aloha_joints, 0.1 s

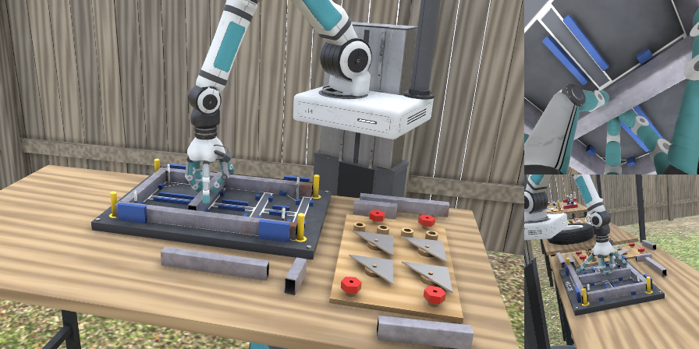R joints 28 35 122 -1 24 41, 438 -205 51, -2 0 -100, 38 -92 0, 21, tips 0 -19 146, 112 -37 129, 8 16 145, -8 16 145, -112 -36 129. Torso joints 796. Base. Camera 1429 698 597, -76 -55 -35, -59 81 2
[0.492, 0.606, 2.122, -0.024, 0.424, 0.708, 0.13, 0.000, -0.019, 0.146, 0.112, -0.037, 0.129, 0.008, 0.016, 0.145, -0.008, 0.016, 0.145, -0.112, -0.036, 0.129, 0.796, 0.000, 0.000, 0.000]

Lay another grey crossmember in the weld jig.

[0.491, 0.614, 2.124, -0.022, 0.408, 0.706, 0.04, 0.000, 0.013, 0.123, 0.112, -0.037, 0.129, -0.001, -0.007, 0.130, 0.002, -0.008, 0.129, -0.112, -0.036, 0.129, 0.797, 0.000, 0.000, 0.000]
